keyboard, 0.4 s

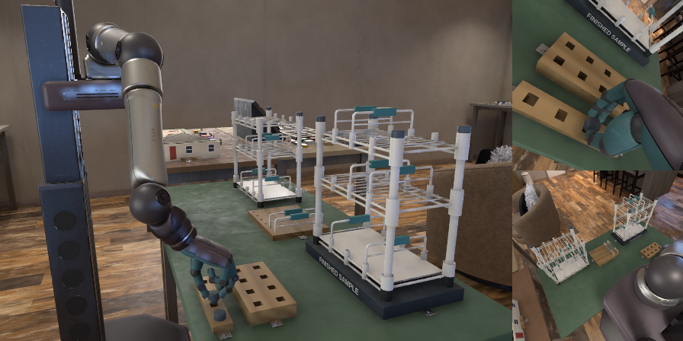R -95 433 744, 0 100 -1, 96 0 28, 17, tips 15 30 124, 24 62 126, 7 63 125, -10 40 61, -21 39 55. Base. Camera 481, 0 23 97, 100 1 0

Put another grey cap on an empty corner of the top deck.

> d1 r38 w77 q7 x15 ring 0 1 -3 little 0 1 -2
